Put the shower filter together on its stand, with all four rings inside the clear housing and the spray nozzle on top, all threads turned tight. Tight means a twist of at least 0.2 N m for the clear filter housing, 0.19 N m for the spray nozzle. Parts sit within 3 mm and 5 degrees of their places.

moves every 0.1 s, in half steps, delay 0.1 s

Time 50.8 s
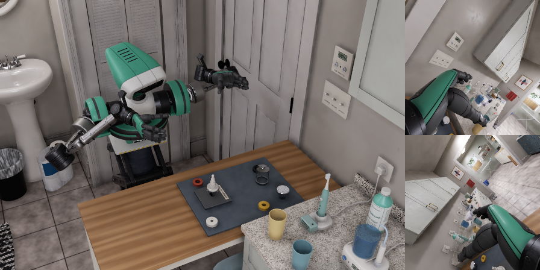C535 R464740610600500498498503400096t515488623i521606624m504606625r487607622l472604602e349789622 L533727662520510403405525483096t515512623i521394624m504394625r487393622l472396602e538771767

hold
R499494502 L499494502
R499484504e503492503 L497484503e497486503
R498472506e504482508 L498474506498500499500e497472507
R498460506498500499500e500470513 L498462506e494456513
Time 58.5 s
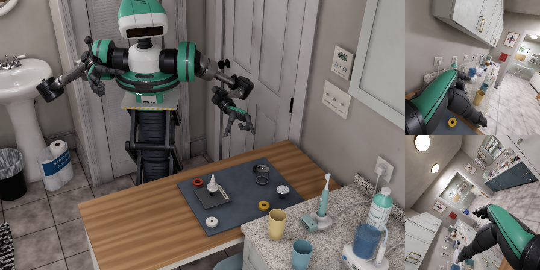C535 R418691611587500451451504413096t515488623i521606624m504606625r487607622l472604602e330743686 L540759616493551414407527524072t515512623i516394624m506456574r490460566l479461559e551770736

L567638579526472506500e433558577
L564626587522468510500e431548573
L560616592519466515500e431538567
L554606595516464518500e430530559
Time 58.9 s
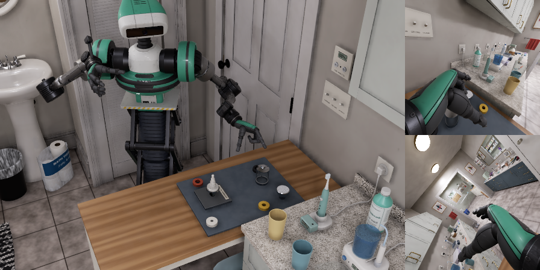C535 R418691611587500451451504413096t515488623i521606624m504606625r487607622l472604602e330743686 L557792637508567426402518505072t515512623i516394624m506456574r490460566l479461559e532785758

L544596595513464518500e433522551
L534584592512466517500e438516545
L526570585510470516500e444512537
L520560575510474513500e452508528
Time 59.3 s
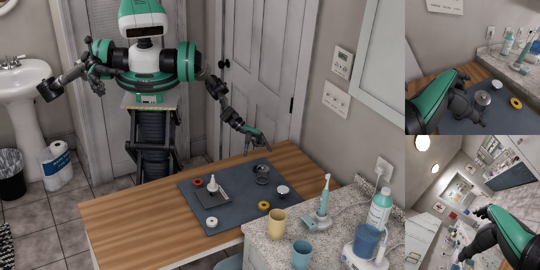C535 R418691611587500451451503413096t515488623i521606624m504606625r487607622l472604602e330743686 L564810655515574434401506484072t515512623i516394624m506456574r490460566l479461559e521788766

L514548560508478509500
L509534546505484507500
L505520529503490505500
L502508514
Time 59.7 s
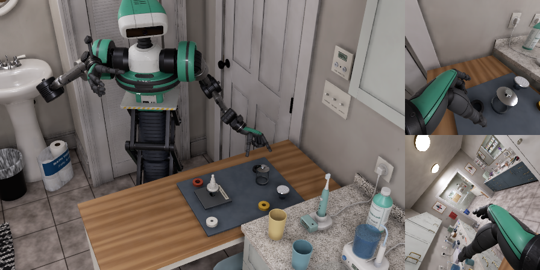C535 R418691611587500451451504413096t515488623i521606624m504606625r487607622l472604602e330743686 L567820668519578441405500470072t515512623i516394624m506456574r490460566l479461559e512789772

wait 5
L500500500
hold
hold
L498520493t500495501i500505501
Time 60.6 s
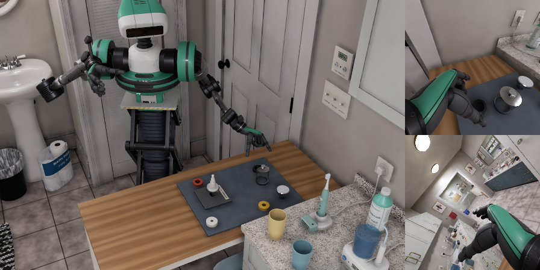C535 R418691611587500451451504413096t515488623i521606624m504606625r487607622l472604602e330743686 L567820669519578441405500470072t515512623i516394624m506456574r490460566l479461559e511789772

L497542488t500489501i500511501
L498554483t500488501i500511501
L498558483500498500500t500487500i500512500e495516481
L498554486t500495500i500506500e497512482
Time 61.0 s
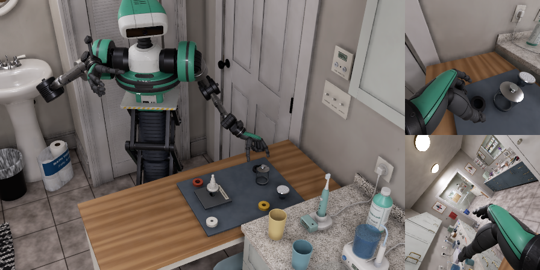C535 R418691611587500451451504413096t515488623i521606624m504606625r487607622l472604602e330743686 L567830666519578441405500469055t515501624i516406625m506456574r490460566l479461559e510792768

L498546490t500494500i500506500
L498534496t500494500i500505500
L500526500t500487500i500512500m500500497r500500497l500499498
L500512500t500498500i500503500m501500500r500500499l500499500
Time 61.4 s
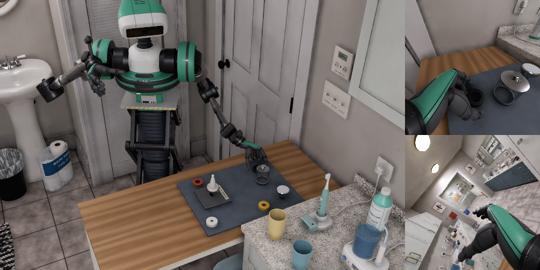C535 R418691611587500451451504413096t515488623i521606624m504606625r487607622l472604602e330743686 L567839664519579441405500469042t515492624i516414625m506456574r490460566l479461559e508794766

Lt500502500i500497500m500500501l500500501
L500500500r500500501
Lr500500501
Lt500497500i500504500
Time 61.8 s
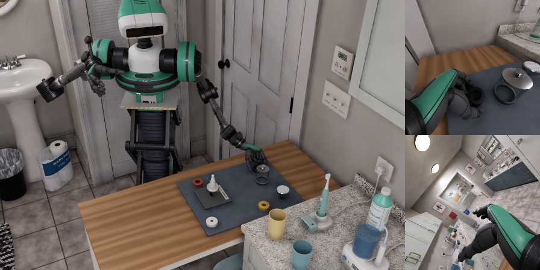C535 R418691611587500451451504413096t515488623i521606624m504606625r487607622l472604602e330743686 L567840664519579441405500469042t515492624i516414625m506456575r490460566l479461560e508794766

Lt500491500i500510500
Lt500497500i500505500
Lt500495500i500504500m500500499r500500499l500500499
Lt499500500r500499500l501500500
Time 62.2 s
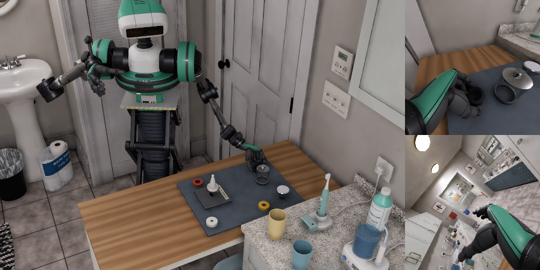C535 R418691611587500451451504413096t515488623i521606624m504606625r487607622l472604602e330743686 L567840664519579441405500469032t515486624i516421625m506456574r490460566l479461559e508794766

Lt500497500i500505500r500499500l501500500
Lt500496500r500500501
Li499504500m500500501
Lt500498500i499501500
Lt500494499i500506499m500500499r500500498l500500499
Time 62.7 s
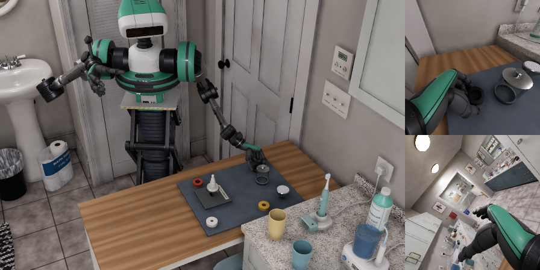C535 R418691611587500451451504413096t515488623i521606624m504606625r487607622l472604602e330743686 L567840664519578441405500469029t515484625i515424625m506456574r490460567l479461560e508794766

Lt501490498i502511498m500500497r500500497l500500497
Lt501489498i502512498r500500497
Lt501488498i501512498m500500497r500500497l501500497
Lm500500497r500500497l501499497
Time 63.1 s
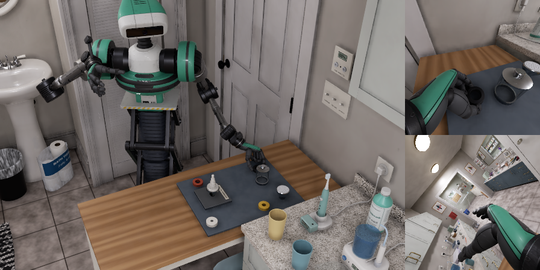C535 R418691611587500451451504413096t515488623i521606624m504606625r487607622l472604602e330743686 L567840664519579441405500469028t515483624i516425625m506456572r490460564l479461557e508794766

Lm500500497r500500497
Lm500500497r500500497l500500498
Lm500500497r500500497l500500498
L500496500
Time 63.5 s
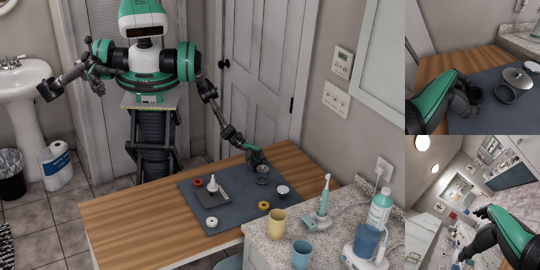C535 R418691611587500451451504413096t515488623i521606624m504606625r487607622l472604602e330743686 L567840664519579441405500469027t515483624i515425625m506456567r491460559l479460554e508794766

L497476497t500489499m500500497r500499498l500499498
L492454494500504500500e512492507
L486432489500512500500e524486512
L479416481500518500500m500499498r499499499l500499499e530482511
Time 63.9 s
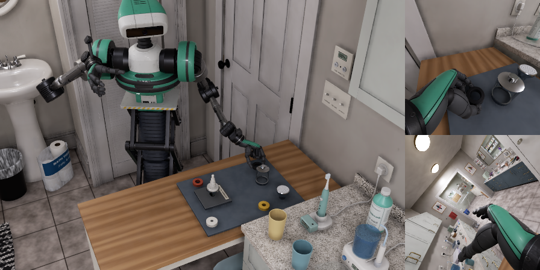C535 R418691611587500451451504413096t515488623i521606624m504606625r487607622l472604602e330743686 L565831662517578440404500473028t514483624i515425625m506456564r491459558l479460552e511793768

L473408476500520500500e533482506
L467404471500522500500e538484497
L458412463502524501500r500499499e538490484
L449424454500524500500e537498470
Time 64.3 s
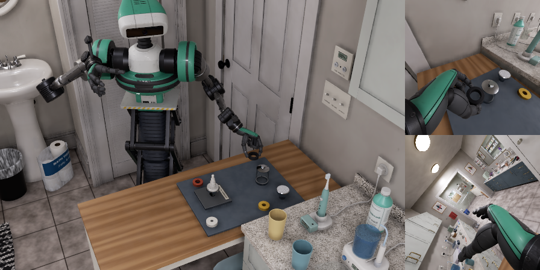C535 R418691611587500451451504413096t515488623i521606624m504606625r487607622l472604602e330743686 L557811656507579439401500488028t514483624i515425625m506455563r490458557l478459551e518789767

L438442443500524500500e534504458
L428462437500524500500e530510447
L423480433500524500500e524510442
L423494430499524502500e519512438
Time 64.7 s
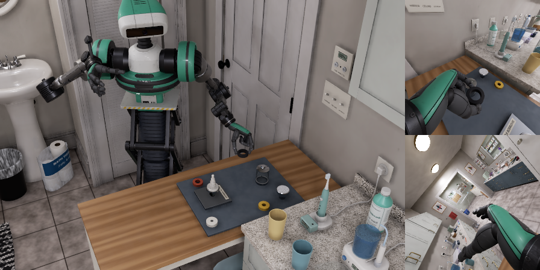C535 R418691611587500451451504413096t515488623i521606624m504606625r487607622l472604602e330743686 L542802643497579439400500506028t514483624i515425625m506455563r490458556l478459551e525791756

L423498430499524502500e513512436
L423502433500522500500e509512435
L426502436500522500500e504508437
L432506441499520502500e499508440
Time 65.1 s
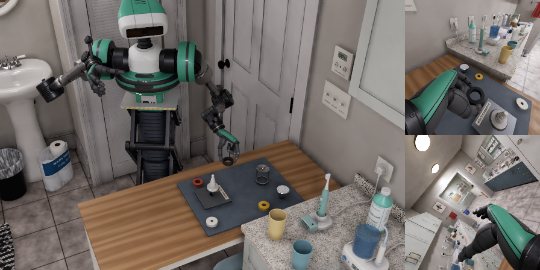C535 R418691611587500451451504413096t515488623i521606624m504606625r487607622l472604602e330743686 L525802628486579440403501523028t514483624i515425625m506455563r490458556l478459551e527794741

L442506448499516502500
L451506458500512503500
L464504468500508500500
L475506480
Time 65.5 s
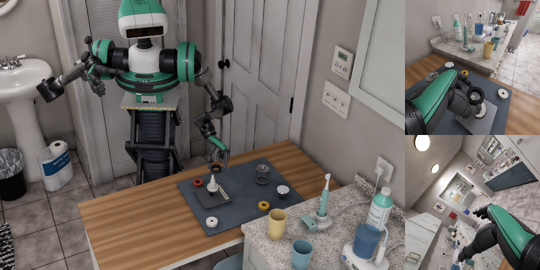C535 R418691610587500451451504413096t515488623i521606624m504606625r487607622l472604602e330743686 L514803619481579441405500531028t514483624i515425625m506455563r490458556l478459551e526795733

L488504490
L497500497499500502500
hold
hold
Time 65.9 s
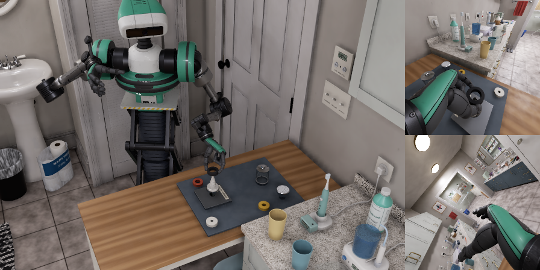C535 R418691611587500451451504413096t515488623i521606624m504606625r487607622l472604602e330743686 L512804617480578441405500532028t514483624i515425625m506455563r490458556l478459551e524796730

hold
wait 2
L498506499
L498512499
L498522499
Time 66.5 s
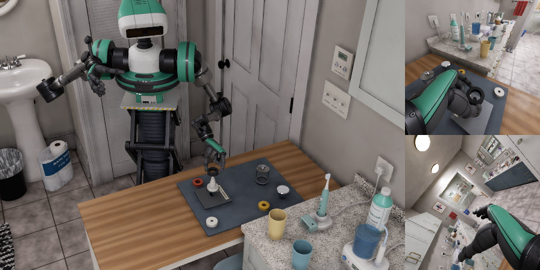C535 R418691611587500451451504413096t515488623i521606624m504606625r487607622l472604602e330743686 L512805617480578441405500532028t514483624i515425625m506455563r490458556l478459551e524796730

L500532500
L499540502
L499542502e498500512
L500540500e500498510
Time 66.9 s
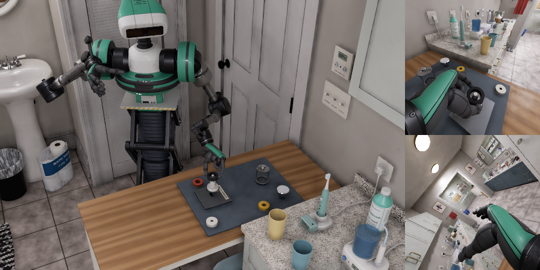C535 R418691611587500451451504413096t515488623i521606624m504606625r487607622l472604602e330743686 L512813617480578441405500532028t514483624i515425625m506455563r490458556l478459551e523797733

L502538501e498500509
L500532500
L500526500
L500518500
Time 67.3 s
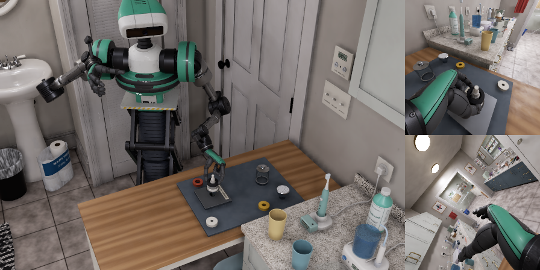C535 R418691611587500451451504413096t515488623i521606624m504606625r487607622l472604602e330743686 L512821617480578441405500532028t514483624i515425625m506455563r490458556l478459551e522797735

L500512503
L500506503
L500502500
hold
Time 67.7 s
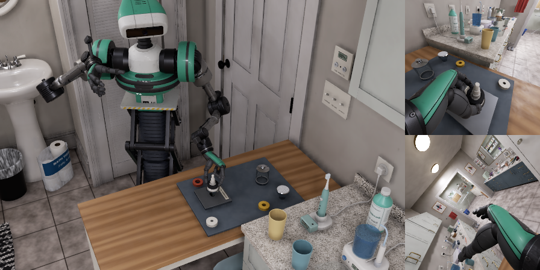C535 R418691611587500451451504413096t515488623i521606624m504606625r487607622l472604602e330743686 L512823617480578441405500532028t514483624i515425625m506455563r490458556l478459551e522797735

hold
hold
L500498500
hold
L500496500
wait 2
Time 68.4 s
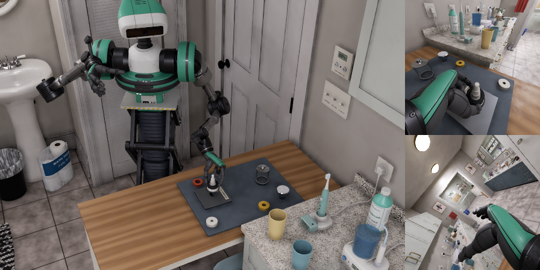C535 R418691611587500451451504413096t515488623i521606624m504606625r487607622l472604602e330743686 L512822617480578441405500532028t514483624i515425625m506455563r490458556l478459551e522797735

L500500500
hold
Lt501494499i501506499
Lt500499500i500501500
Lt500501500i500499500
Lt500502500i500498500
Lt500502500i500498500
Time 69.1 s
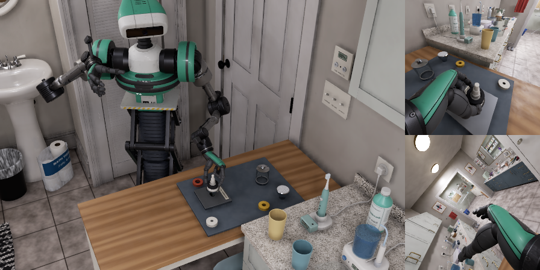C535 R418691611587500451451504413096t515488623i521606624m504606625r487607622l472604602e330743686 L512822617480578441405500532030t514485624i515424625m506455563r490458556l478459551e522797735

Lt500503500i500497500
L500488500t500507500i500492500m500501504r500501504l500500502
L500470500t501507500i500492500m500502507l500501503
L499448502t501505500m500502508r500503504l501502506
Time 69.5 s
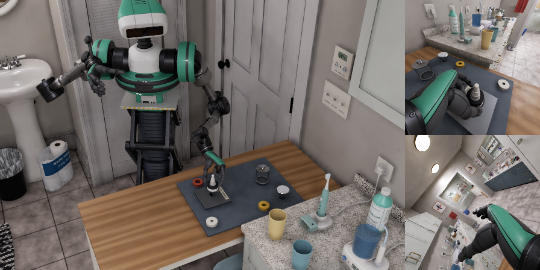C535 R418691611587500451451504413096t515488623i521606624m504606625r487607622l472604602e330743686 L512820617480578441405500532038t514490624i515418625m506456565r490459558l478459552e522797735

L497428507502498501500m500500506r500501505e509494482
L491418518m500499504l500500503e510494485
L480420535501498498500m500499503r500499503l500500502e505496494
L473450553501496498500r500500502l500500502e499500514
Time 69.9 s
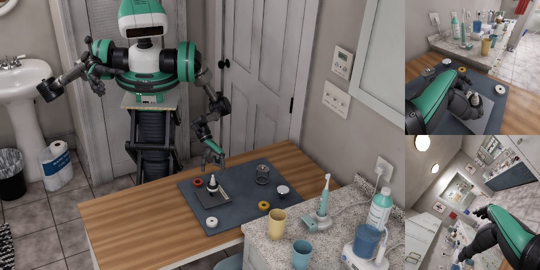C535 R418691610587500451451504413096t515488623i521606624m504606625r487607622l472604602e330743686 L509803621481579441405500531043t515493624i515414625m506456573r490460564l479460558e524796732

L466496568r500500502e494502546
L466540568500498500500e490500567
L471568556500496500500e490496569
L478578544e491494559
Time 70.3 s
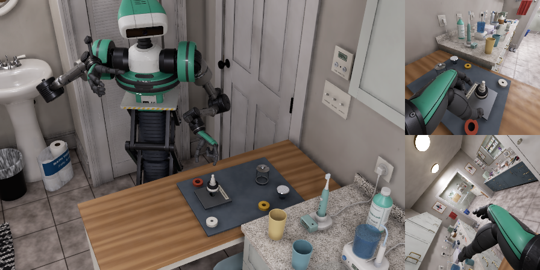C535 R418691611587500451451503413096t515488623i521606624m504606625r487607622l472604602e330743686 L503809634483579441404500528043t515493624i515414625m506456574r490460566l479461559e522796744

L481576536502498501500e491494549
L486568530e490496538
L488556524e492494529
L489544520501498498500e494496521
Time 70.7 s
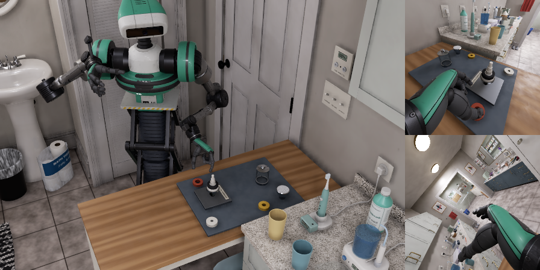C535 R418691611587500451451504413096t515488623i521606624m504606625r487607622l472604602e330743686 L500822640483579441404500527043t515493624i515414625m506456574r490460566l479461559e520795752

L492532514
L495520509500500500500
hold
hold
